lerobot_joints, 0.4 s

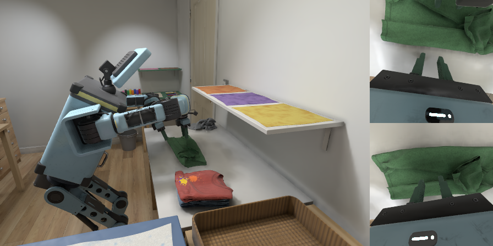R joints 131 2 -104 77 -84 77 66, 547 49 91, 13 1 -99, 15 -99 1, 34. L joints 115 25 -86 128 66 -99 98, 423 64 88, 36 1 -93, -4 -100 -3, 31. Torso joints 361. Base. Camera 238 -1144 598, 24 92 -33, 97 -25 -1
{"right_j1.pos": 130.8, "right_j2.pos": 1.8, "right_j3.pos": -103.6, "right_j4.pos": 76.9, "right_j5.pos": -83.7, "right_j6.pos": 77.2, "right_j7.pos": 65.6, "right_grip.pos": 31, "left_j1.pos": 114.7, "left_j2.pos": 25.3, "left_j3.pos": -86.5, "left_j4.pos": 128.0, "left_j5.pos": 66.0, "left_j6.pos": -98.8, "left_j7.pos": 97.5, "left_grip.pos": 29, "t1.pos": 360.6, "forward.pos": 0.0, "left.pos": 0.0, "turn_left.pos": 0.0}

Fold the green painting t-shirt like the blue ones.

{"right_j1.pos": 130.1, "right_j2.pos": 0.8, "right_j3.pos": -103.8, "right_j4.pos": 75.6, "right_j5.pos": -83.7, "right_j6.pos": 76.8, "right_j7.pos": 70.7, "right_grip.pos": 31, "left_j1.pos": 113.5, "left_j2.pos": 22.3, "left_j3.pos": -87.1, "left_j4.pos": 127.5, "left_j5.pos": 63.5, "left_j6.pos": -100.4, "left_j7.pos": 104.7, "left_grip.pos": 29, "t1.pos": 360.6, "forward.pos": 0.0, "left.pos": 0.1, "turn_left.pos": 0.0}
